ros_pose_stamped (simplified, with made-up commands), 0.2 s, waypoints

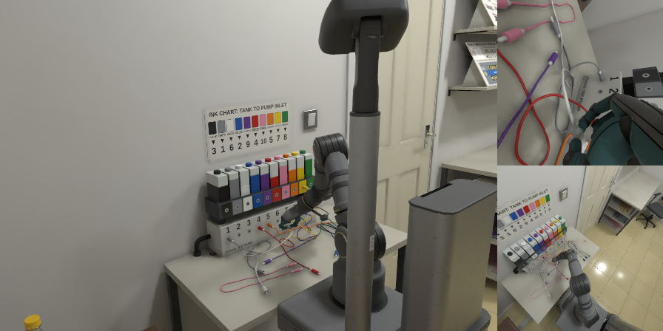R 510 -157 82, 48 -18 -86, 36 93 0, 2, tips 15 28 90, 17 47 91, 5 38 53. Base. Camera -467 707 696, 79 -56 -26, -59 -81 -5
pose: {position: {x: 0.5101, y: -0.1572, z: 0.0820}, orientation: {x: 0.176, y: 0.948, z: -0.047, w: 0.259}}
gripper: {position: 0.0018}
thumb: {thumb_x: 0.0149, thumb_y: 0.0281, thumb_z: 0.0897}
index: {index_x: 0.0168, index_y: 0.0475, index_z: 0.0911}
middle: {middle_x: 0.0055, middle_y: 0.0377, middle_z: 0.0529}
base: {forward: 0.0000, left: 0.0000, turn_left: 0.000}

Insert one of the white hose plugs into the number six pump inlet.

pose: {position: {x: 0.5423, y: -0.1804, z: 0.0709}, orientation: {x: 0.049, y: 0.953, z: -0.012, w: 0.299}}
gripper: {position: 0.0000}
thumb: {thumb_x: 0.0168, thumb_y: 0.0402, thumb_z: 0.0836}
index: {index_x: 0.0179, index_y: 0.0352, index_z: 0.0835}
